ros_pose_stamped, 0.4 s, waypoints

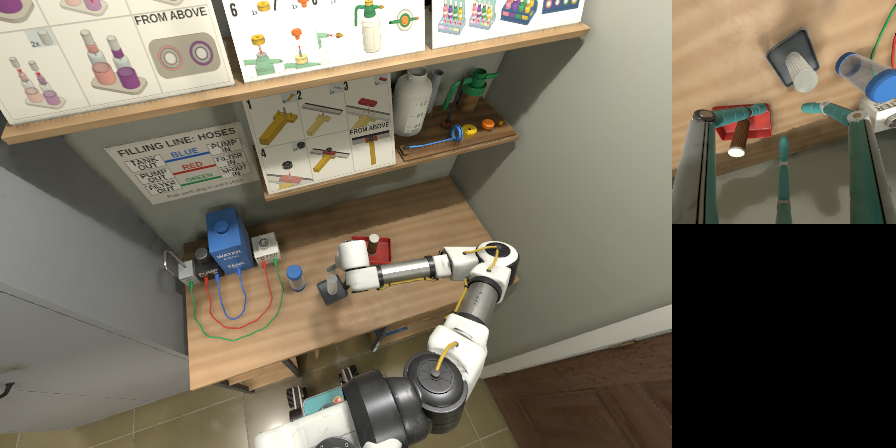R 481 -198 1006, 34 -3 -94, 75 61 25, 61, tips 0 -37 199, 32 19 199, -32 18 199. Camera 42 -32 2019, 51 -16 -84, -31 -95 0
pose: {position: {x: 0.4811, y: -0.1982, z: 1.0064}, orientation: {x: 0.438, y: 0.882, z: 0.063, w: 0.163}}
gripper: {position: 0.0610}
thumb: {thumb_x: 0.0000, thumb_y: -0.0367, thumb_z: 0.1991}
index: {index_x: 0.0320, index_y: 0.0185, index_z: 0.1995}
middle: {middle_x: -0.0322, middle_y: 0.0182, middle_z: 0.1993}

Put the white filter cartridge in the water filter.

pose: {position: {x: 0.4541, y: -0.1474, z: 1.0036}, orientation: {x: 0.465, y: 0.868, z: 0.077, w: 0.155}}
gripper: {position: 0.0616}
index: {index_x: 0.0321, index_y: 0.0187, index_z: 0.1995}
middle: {middle_x: -0.0327, middle_y: 0.0188, middle_z: 0.1992}
